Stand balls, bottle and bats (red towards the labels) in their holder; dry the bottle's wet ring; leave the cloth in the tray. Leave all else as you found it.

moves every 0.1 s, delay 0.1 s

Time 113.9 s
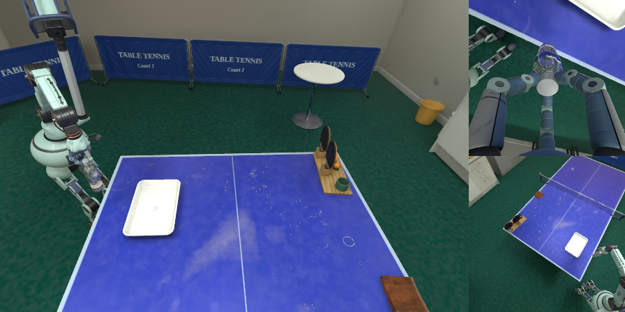C540 R326713487500600500496500400025t500480646i518510646m482510646e271634552

B504515500
B504518501
B505520501
B506523501
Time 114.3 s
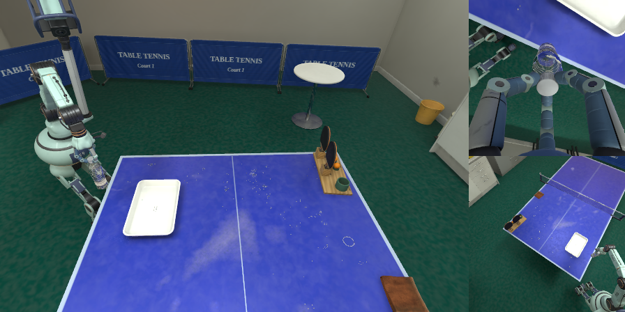C540 R330713492500600500496500400025t500480646i518510646m482510646e276634557

B507526501
B507528501
Rt501517491i477488486m520488488 B508530501
B509532501
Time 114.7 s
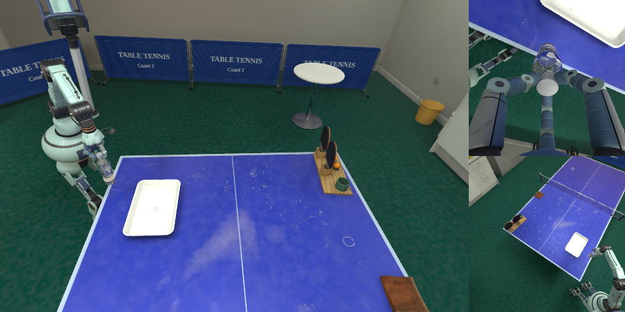C540 R338713501500600500496500400025t500480646i518510646m482510646e284634565

B509535501
B509536501
B510537501
B510537501
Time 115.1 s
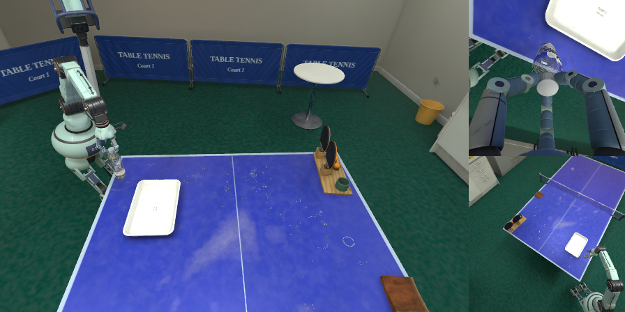C540 R349713512500600500497500400025t500481646i518511646m482510646e294634577

B510539502
B510540502
B510540501
B510539501
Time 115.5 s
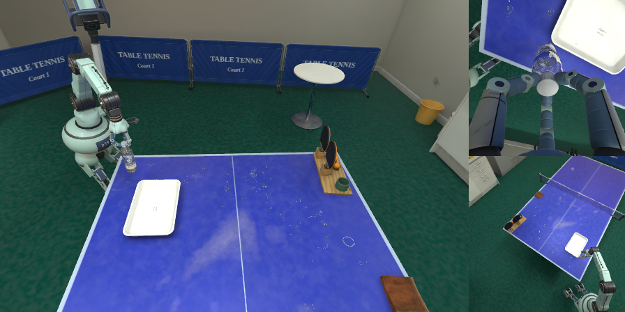C540 R359713523500600500497500400025t500481645i518511646m482510646e306634590

B510538501
Rt501517491i478486486m521489488 B510537501
B510536501
B510536502
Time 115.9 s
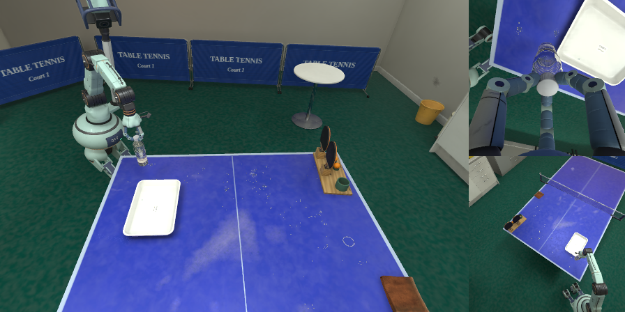C540 R373713539500600500498500400025t500481645i518511646m482510646e318634603

B509534502
B509533501
B508531501
B507529501
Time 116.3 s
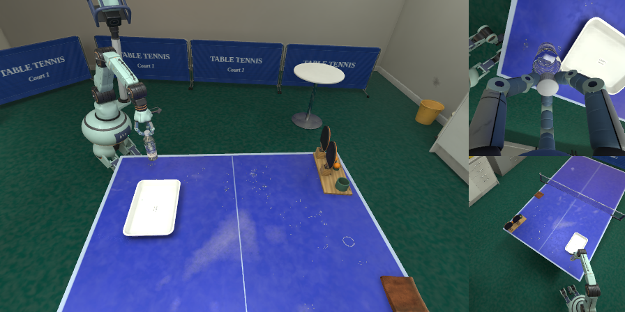C540 R384713551500600500498500400025t500481645i518510646m482510646e328634614

B507526501
B506523500
B505520500
B505517501
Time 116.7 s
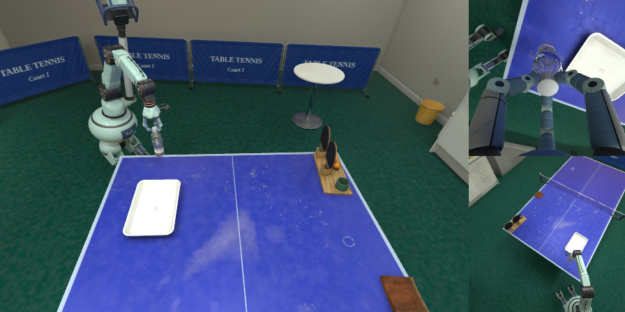C540 R392713560500600500498500400025t500481645i518510646m482510646e336634623

B504514501
B503512501
B502509500
B501505500
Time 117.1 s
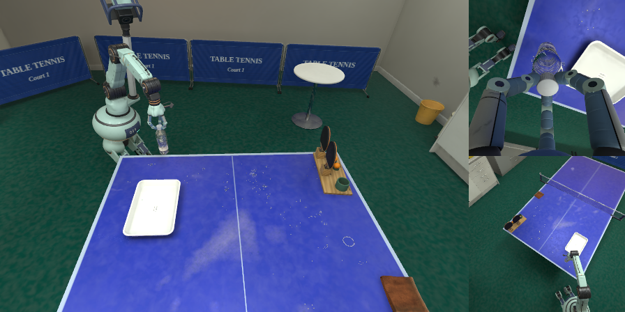C540 R397713565500600500498500400025t500481645i518510646m482510646e341634629

hold
B501500500
B502501500
B504502500
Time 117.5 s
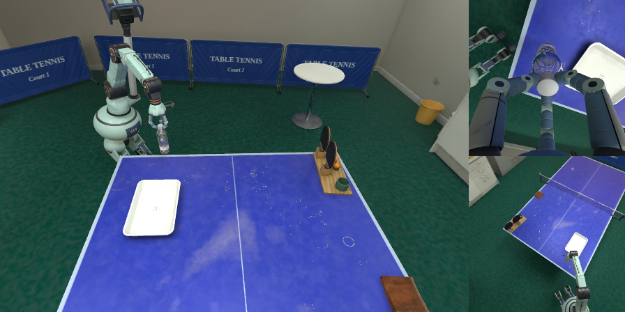C540 R398713566500600500498500400025t500481645i518510646m482510646e342634630

B505503500
B506504500
B507505500
B508505500
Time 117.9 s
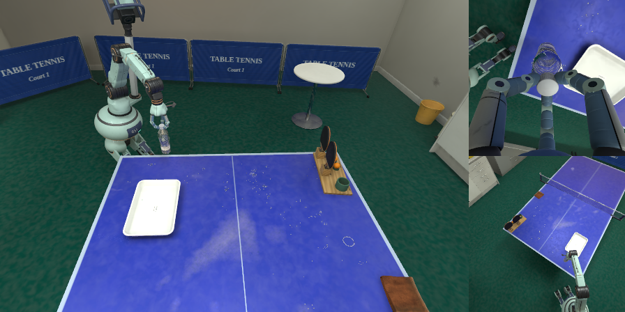C540 R400713566500600500498500400025t500481645i518510646m482510646e344634630

B508505500
B509505500
B509505500
B509505500
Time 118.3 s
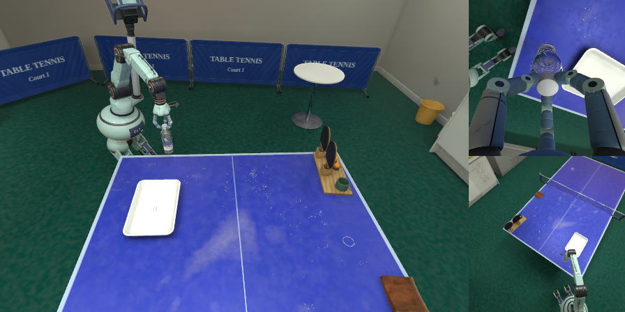C540 R404713567500600500498500400025t500481645i518510646m482510646e348634630

B508504500
B507504500
B507504500
B506504500
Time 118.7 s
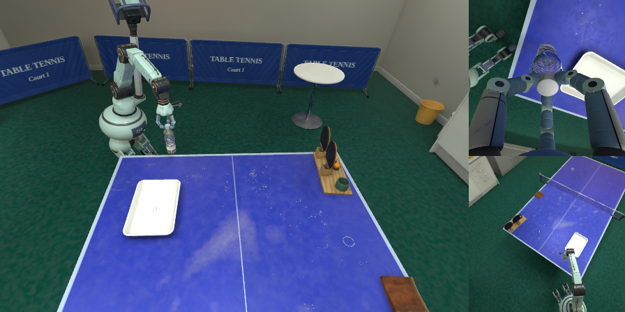C540 R409713567500600500498500400025t500481645i518510646m482510646e352634630

B505503500
B503502500
B502501500
hold
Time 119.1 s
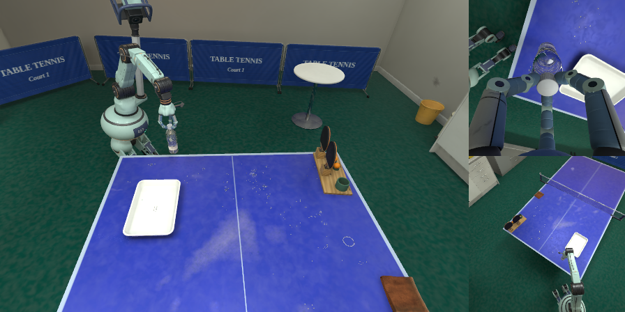C540 R411713567500600500498500400025t500481645i518510646m482510646e355634630

B501500500
B502501500
B504502500
B505503500
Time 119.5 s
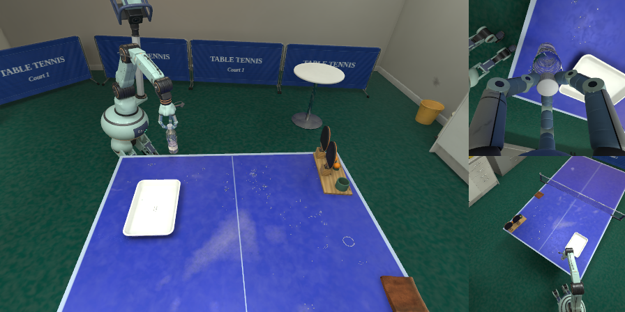C540 R411713567500600500498500400025t500481645i518510646m482510646e356634630

B506504500
B507505500
B508505500
B509505500
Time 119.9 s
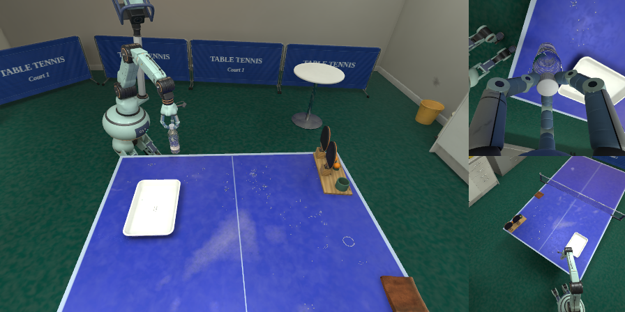C540 R415713567500600500498500400025t500481645i518510646m482510646e359634631

B509505500
B509505500
B508505500
B508504500
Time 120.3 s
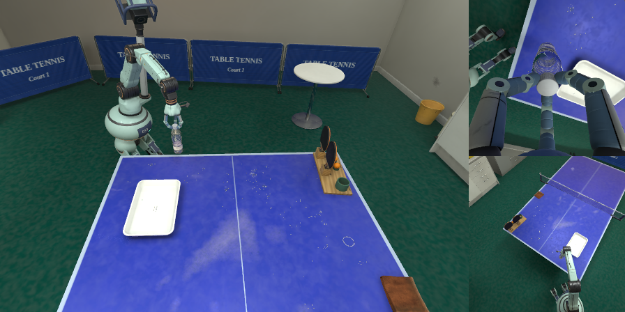C540 R419713567500600500498500400025t500481645i518510646m482510646e363634631

B508504500
B507504500
B505503500
B504503500
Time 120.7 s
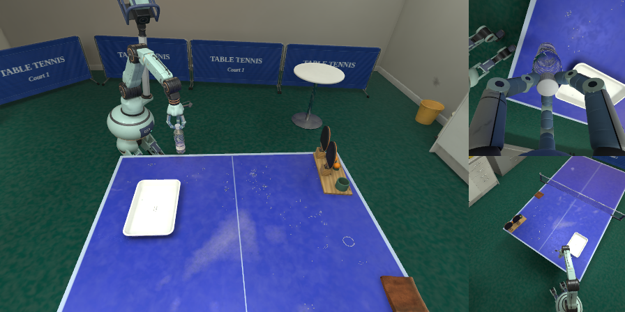C540 R423713567500600500498500400025t500481645i518510646m482510646e367634631

B503502500
B502501500
hold
B501501500
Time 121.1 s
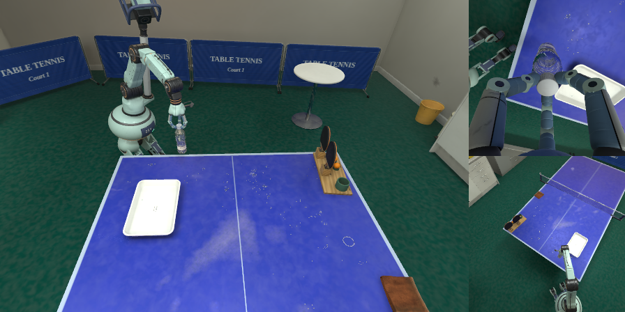C540 R425713568500600500498500400025t500481645i518510646m482510646e369634631

B502501500
B504502500
B506503500
B507504500
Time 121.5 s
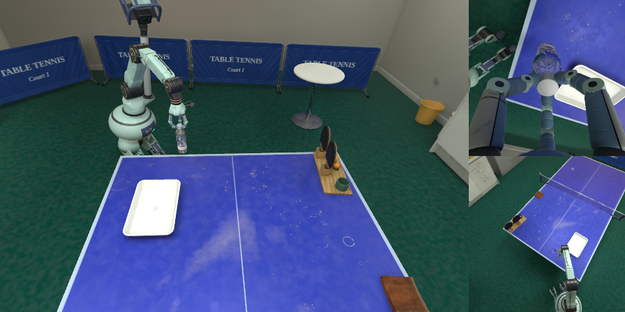C540 R425713568500600500498500400025t500481645i518510646m482510646e370634631

B507504500
B508505500
B508505499
B509505499
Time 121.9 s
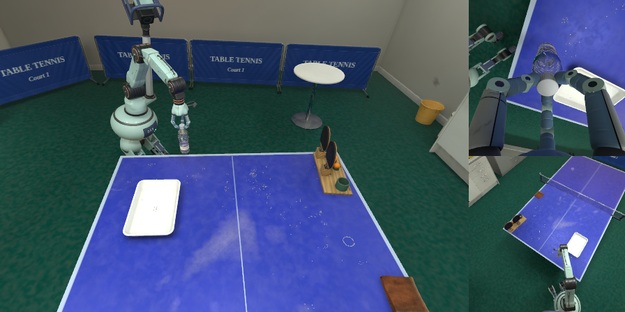C540 R429713568500600500498500400025t500481645i518510646m482510646e373634631

B509505500
B509505501
B508505500
B507504500
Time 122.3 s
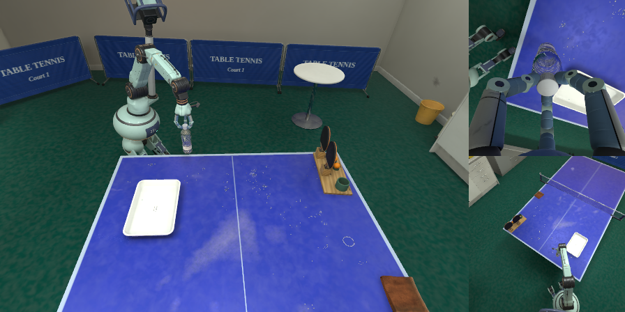C540 R433713568500600500498500400025t500481645i518510646m482510646e378634632

B506504500
B506503500
B505503500
B503502500
